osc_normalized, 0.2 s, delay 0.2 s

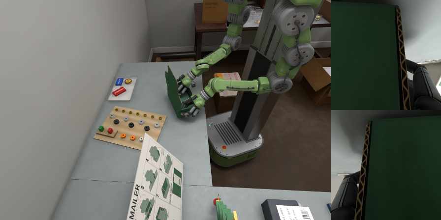R 490 -104 46, 78 -2 -62, 3 100 1, 15, tips 18 -18 143, 18 13 142, -18 4 143, -18 -17 144. L 497 99 47, 79 -1 -61, 0 100 -1, 12, tips 19 15 143, 18 -13 142, -18 -9 145, -18 12 144. Base. Camera 748 767 852, -15 -67 -73, -95 30 -8

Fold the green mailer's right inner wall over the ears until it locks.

[0.000, 0.000, 0.000, 0.000, 0.000, 0.000, 0.78, 0.000, 0.000, 0.000, 0.000, 0.000, 0.000, 0.000, 0.000, 0.000, 0.000, 0.000, 0.000, -0.002, 0.000, -0.001, 0.000, 0.000, 0.000, 0.82, 0.000, 0.000, 0.000, 0.000, 0.000, 0.000, 0.000, 0.000, 0.000, 0.000, 0.000, 0.000, 0.028, 0.057, 0.054]
